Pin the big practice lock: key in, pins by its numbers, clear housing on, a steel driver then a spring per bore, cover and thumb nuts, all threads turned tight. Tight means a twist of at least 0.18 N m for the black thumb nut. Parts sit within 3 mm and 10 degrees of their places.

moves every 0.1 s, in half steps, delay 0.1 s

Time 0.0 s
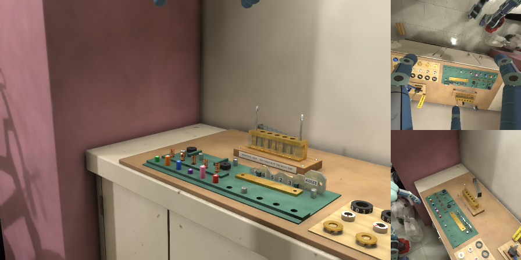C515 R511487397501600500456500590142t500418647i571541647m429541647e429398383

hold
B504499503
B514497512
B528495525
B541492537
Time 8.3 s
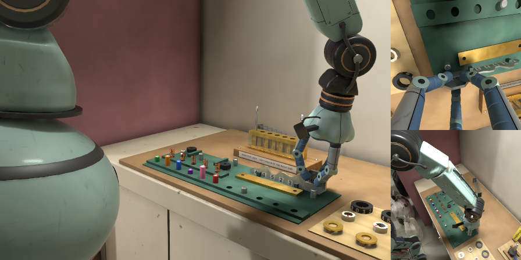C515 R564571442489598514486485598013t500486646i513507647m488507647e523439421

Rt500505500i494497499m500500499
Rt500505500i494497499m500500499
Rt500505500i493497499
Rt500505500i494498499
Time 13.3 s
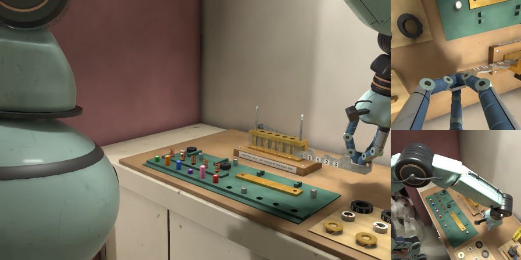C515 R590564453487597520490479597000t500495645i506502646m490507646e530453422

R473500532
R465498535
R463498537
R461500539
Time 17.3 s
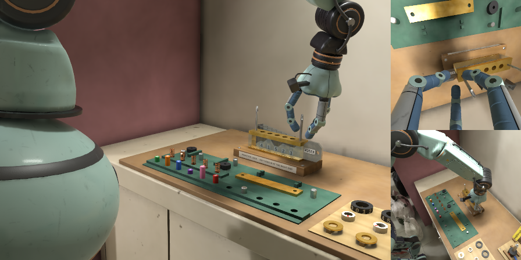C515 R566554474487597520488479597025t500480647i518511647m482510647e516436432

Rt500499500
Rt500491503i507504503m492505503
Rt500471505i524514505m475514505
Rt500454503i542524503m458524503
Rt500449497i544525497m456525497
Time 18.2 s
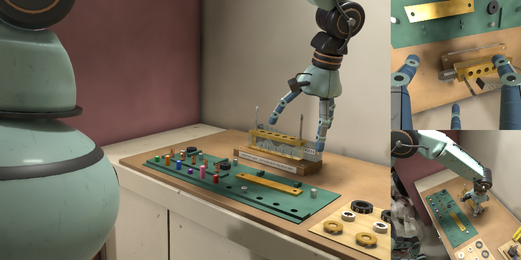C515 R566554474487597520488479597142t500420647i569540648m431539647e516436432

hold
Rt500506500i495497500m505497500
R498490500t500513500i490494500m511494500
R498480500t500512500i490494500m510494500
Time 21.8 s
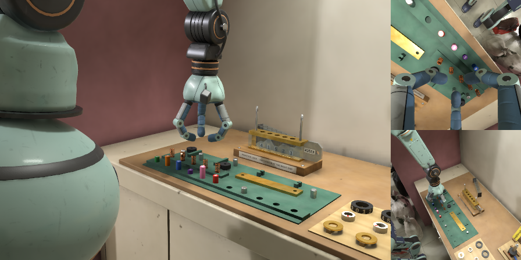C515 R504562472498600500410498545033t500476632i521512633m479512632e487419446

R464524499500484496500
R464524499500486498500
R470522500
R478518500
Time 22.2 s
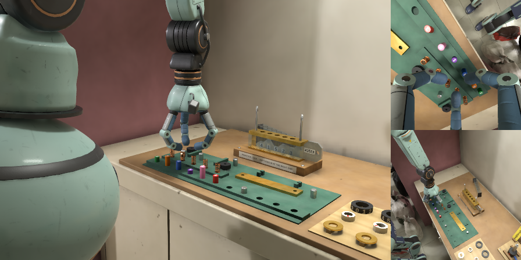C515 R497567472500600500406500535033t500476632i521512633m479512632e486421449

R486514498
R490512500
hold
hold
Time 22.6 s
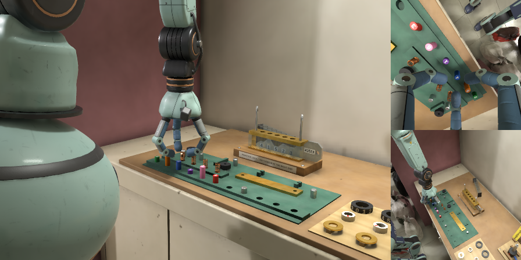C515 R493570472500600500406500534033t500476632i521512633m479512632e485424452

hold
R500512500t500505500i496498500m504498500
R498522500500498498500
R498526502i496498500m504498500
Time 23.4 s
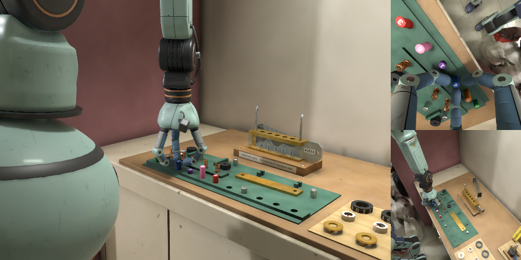C515 R493577472500600500406500534019t500482632i515509633m485508632e487429456

Rt500504500i496497500m504498500
Rt500504500i495498500m504498500
Rt500504500i495498500m504498500
Rt500500499i499500499m501500499
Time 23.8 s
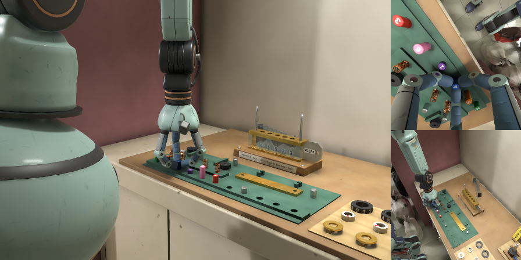C515 R493577472500600500406500534010t500487633i511506633m489506633e487429456

Rt500502498i496498496m504498497
R500498500t500504497i493496494m506496495
R500478500t500505497i492495494m508495494
R504456502m507496495
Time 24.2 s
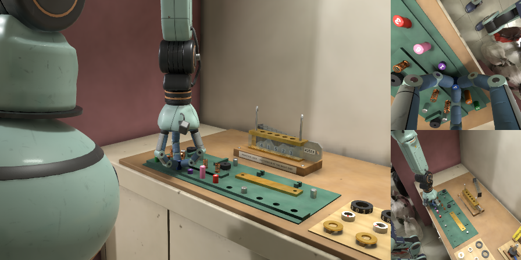C515 R493576472500600500406500534008t500487632i510505632m490506632e486428455

R514442508500504500500i493496495
R528436514500508500500
R548432525500512500500
R565432535500516500500
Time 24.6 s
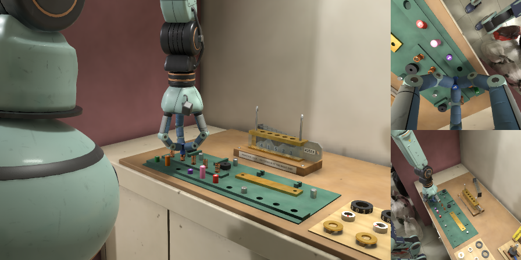C515 R497564474501600500407501537007t500487632i510505632m490505632e484418447

R577436541500518500500
R581442541500518500500
R583446543500516500500
R585450543500516500500
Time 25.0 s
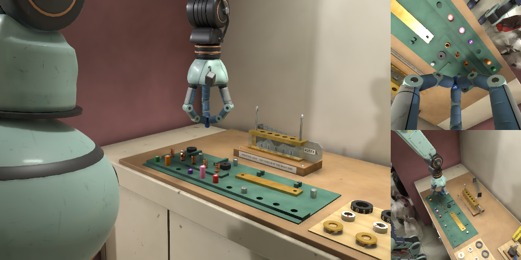C515 R514550483500600500413500549007t500487632i510505632m490505632e486416442

R585454543500518500500
R585458543500518500500
R585468543500516500500
R579484541500514498500
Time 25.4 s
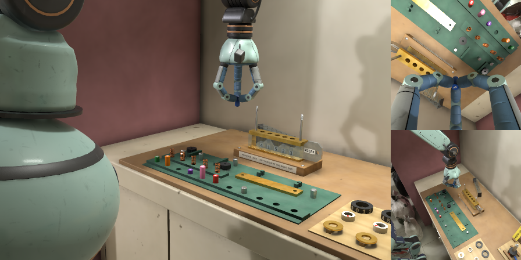C515 R530541492500600500419500559007t500487632i510505632m490505632e490419443

R561506533500512498500
R544526523500510500500
R528550514500510500500
R516568508500512498500
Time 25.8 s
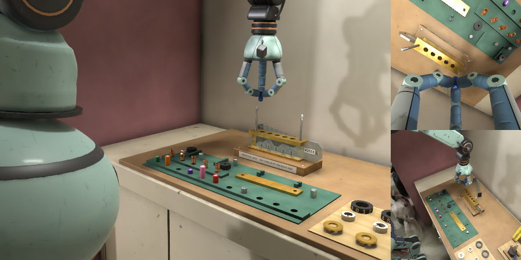C515 R544542499499600500426500567007t500487632i510505632m490505632e498430448

R506572504
R502566500502504498500
R500542500
R500514500
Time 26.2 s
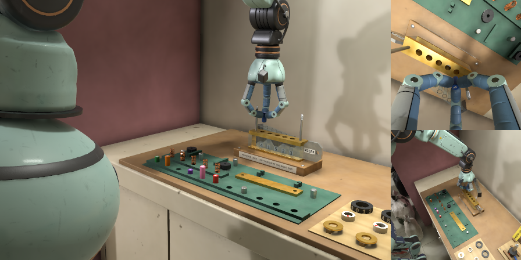C515 R546557500500600500429500571007t500487632i510505632m490505632e502438452

R500500500500500500500i494496496
hold
hold
R496506502
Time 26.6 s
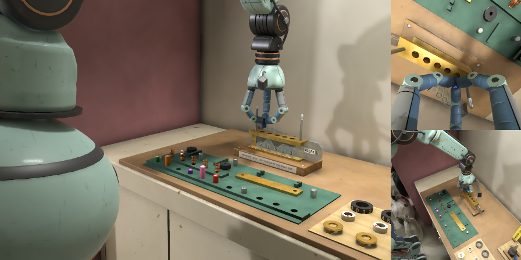C515 R546558500500600500429500571007t500487632i510505632m490506632e502438452

R494512502
R496514502
R500512502
R502516500
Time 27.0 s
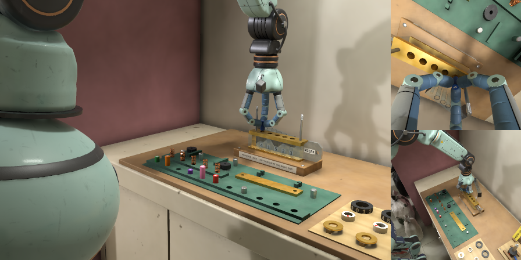C515 R545560501500600500429500571007t500487632i510505632m490506632e502440453

R500518500
R500512500
hold
hold
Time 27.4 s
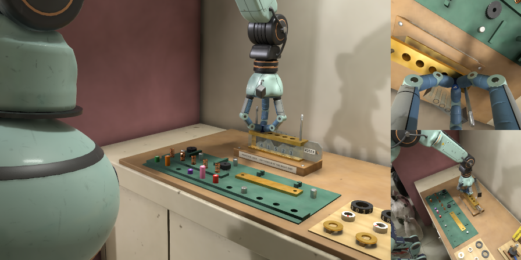C515 R545563501500600500429500571007t500487632i510505632m490506632e503441453

R500500500500496500500t500504498i495497497m505497497
R500500500500492500500t500501499i498499499m502499499
R500500500500490500500t500499500i501500500m499501500
R500496500500490500500t500497500i503502500m497502500
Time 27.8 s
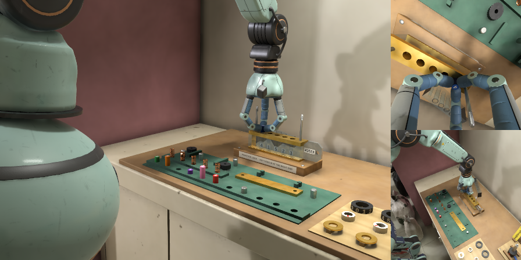C515 R545563501500600500426500567009t500486632i511505632m490506632e503441453

R500474500t500495500i504502500m496502500
R500448500500496500500t500488500i511507500m489506500
R498430498500492500500t500491500i509506500m491505500
R498422498500486500500t500495500
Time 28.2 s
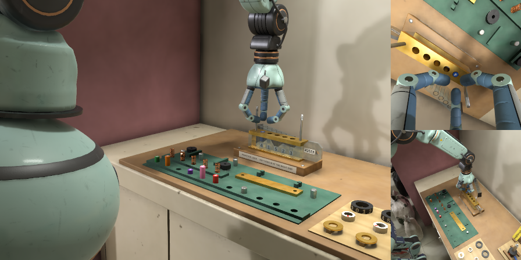C515 R545555501500600500423500564025t500478632i517509632m483510632e501438452

R492420496500484502500
R486426490500484502500
R476448482500486500500
R466474475500486500500
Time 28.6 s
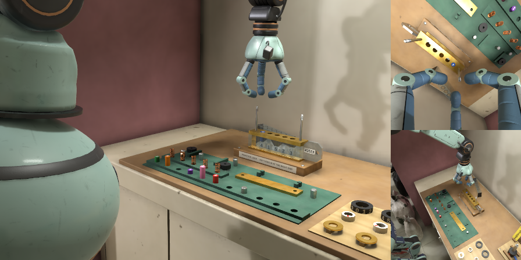C515 R542538498500600501416500554033t500475632i521512632m479512632e495425445

R451502465498484500500
R439524455498482502500
R433542449500478502500
R429556447500476500500
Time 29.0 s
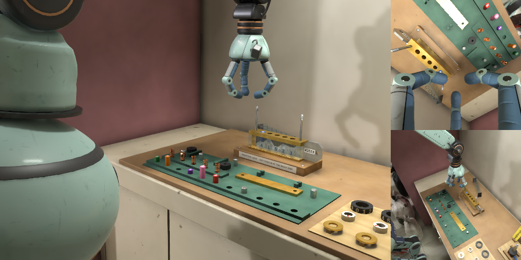C515 R530542489500600500409500541033t500475632i521512632m479512632e490418442

R431562447500476500500
R431564449500476500500
R433564449500476502500
R433566451500476502500
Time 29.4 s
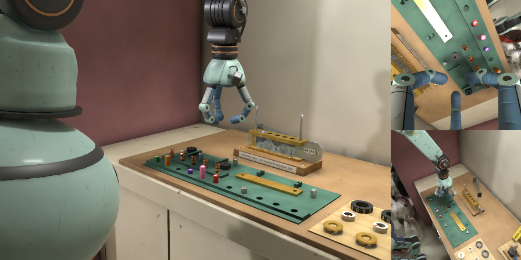C515 R517554479500600500404500526033t500476632i521512632m479512632e489418443

R435568451500476500500
R437566453500478500500
R447554461500486500500
R462538473500494500500
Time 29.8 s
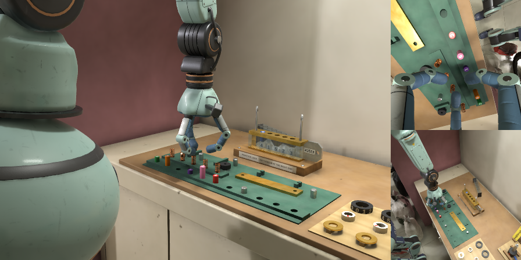C515 R502570467500600501400500509033t500476632i521512632m479512632e490424448

R480520484
R494506494
hold
hold
R502512500t500506500i496498500m504498500
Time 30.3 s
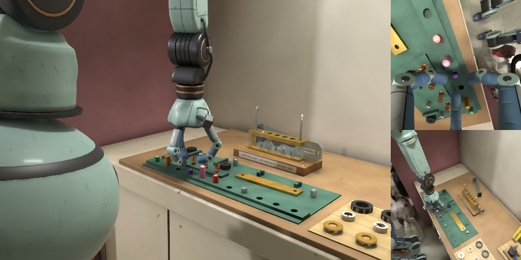C515 R499573465500600500400500509033t500476632i521512632m479512632e491425450

R502522500498500500500
R502524500i496498500
R502520500t500503500i496498500m504498500
R502516500t500503500i496498500m504498500
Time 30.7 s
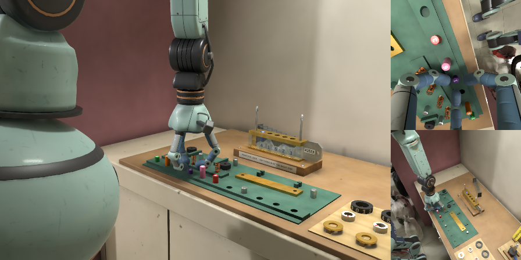C515 R500577465500600499400500509024t500481632i518510632m483510632e493429452

R500512500i496498500m504498500
Rt500503500i496497500m504498500
Rt500503500i496497500m504498500
Rt500504500i496497500m504497500
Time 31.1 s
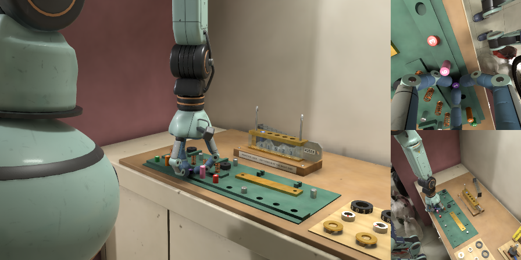C515 R500579465500600500400500509014t500485632i513507633m487508632e493431453

R500500500t500504500i496498500m504497500
Rt500502500i496498500m501499500
Rt500501499i497499498m502499498
R500498500t500503497i495497495m505497495
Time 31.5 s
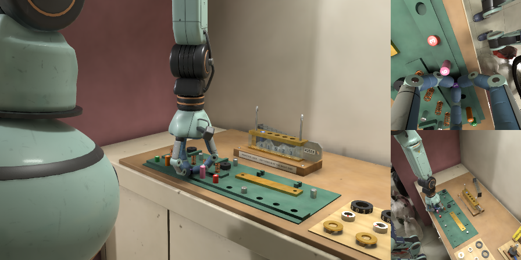C515 R500579465500600500400500509009t500487633i510506633m489506633e493431453

R502480500t500504496i494496494m507496494
R504458502t500503498i495497497m505497497
R514438510500508500500i496498497
R528424518500516500500
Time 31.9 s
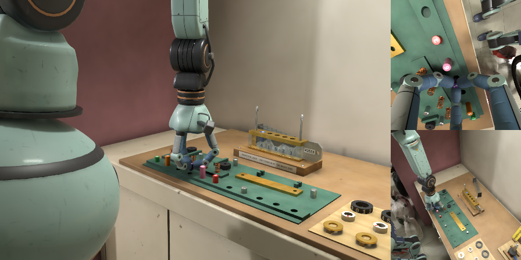C515 R500573466500600500400500509008t500487632i510505632m490506632e490424449

R546422527500522500500
R557428535500526502500t500503498i495497497m505497497
R565436541498528502500i494497496m506497496
R571442543498530500500t500504497
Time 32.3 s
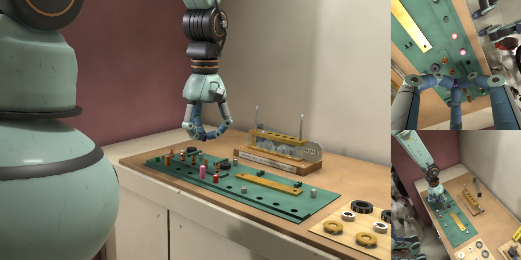C515 R511556472499600500404499527008t500487632i510505632m490506632e488416441

R577452547500530498500
R581460549500528498500
R583472549500528500500i494496496m506496496
R583484549500528500500
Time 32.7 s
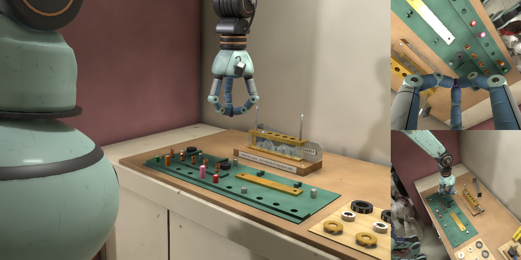C515 R527546483500600499412500547007t500488631i510505632m490506632e492419441

R581498549500526498500
R575514547500526498500
R561536537500524498500
R548552527502520498500
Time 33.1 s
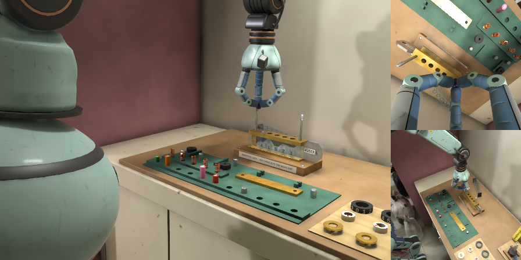C515 R544547493499600499423500564007t500487631i510505632m490506632e500430447

R528562516502514498500
R514560508502508498500
R504538504500504500500
R500512502500502500500
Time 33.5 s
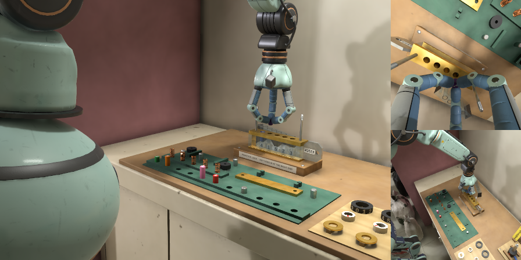C515 R550559496500600500429500570007t500487631i510505632m490506632e504440450

hold
hold
R498504498
R496510498
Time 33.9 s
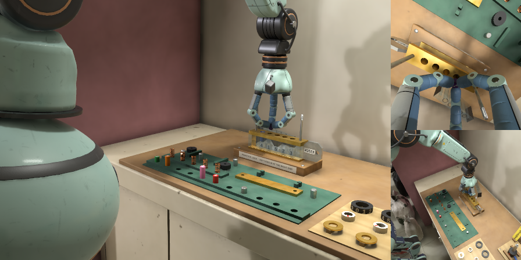C515 R549559497500600500429500571007t500487631i510505632m490506632e504440451

R498512500502498498500
R500512502
R500512500500500500500
R500512500
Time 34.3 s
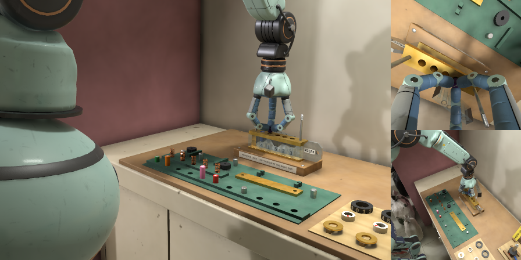C515 R549562496501600500429500570007t500487631i510505632m490506632e505440451

hold
hold
hold
R500500500500504500500t500502499i497498498m504498498
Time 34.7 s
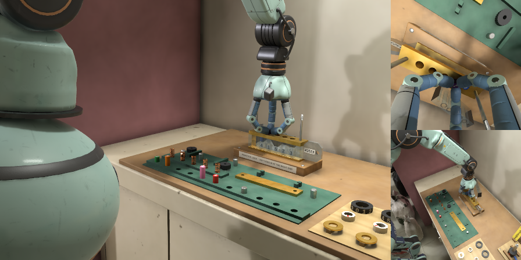C515 R549563496500600500429500570007t500487631i510505632m490506632e505441451

R500500500500508500500t500500501i499500500m501500500
R500500500500510500500t500498500i502501500m498501500
R500496500500510500500t500496500i504502500m496502500
R500476500500506500500t500490500i510506500m490506500
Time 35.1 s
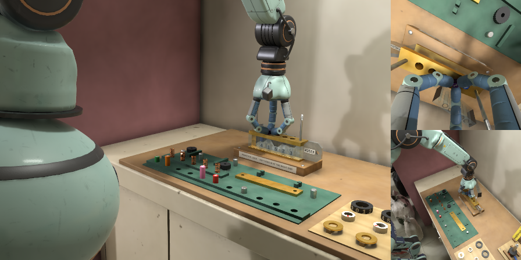C515 R549563496500600500433500574010t500486632i511506632m489506632e505441451

R496450500t500490500i510506500m490506500
R486430496t500494500i507505500m493504500
R476422494t500498500
R460434489500498500500
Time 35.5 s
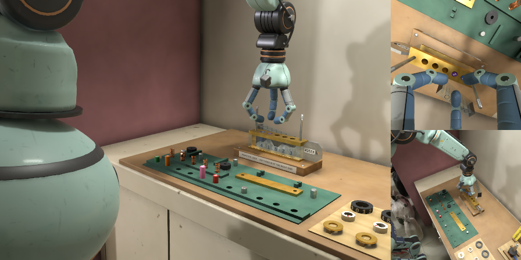C515 R548554496500600500434500576031t500476632i520511632m480512632e502435449

R442452485
R426478479498496502500
R412498477
R404518474
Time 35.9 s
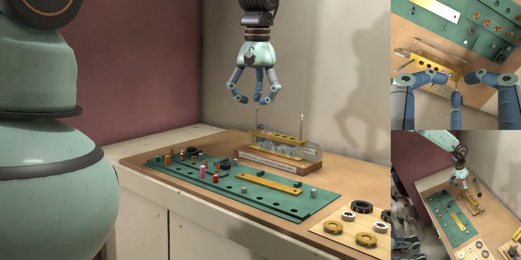C515 R534543492500600500433500574033t500476632i521512632m479512632e491421444

R402530474500496500500
R406540474
R408546474500496502500
R412552475
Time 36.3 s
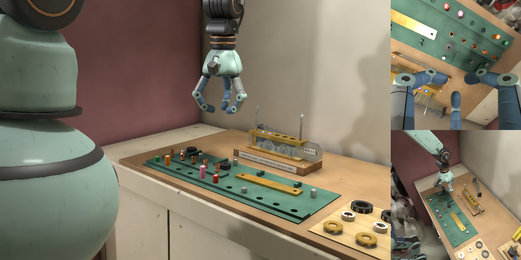C515 R513551486501600500431500573033t500476632i521512632m479512632e485417445

R414554477500498500500
R414556477500496500500
R418556479
R434550481500498502500
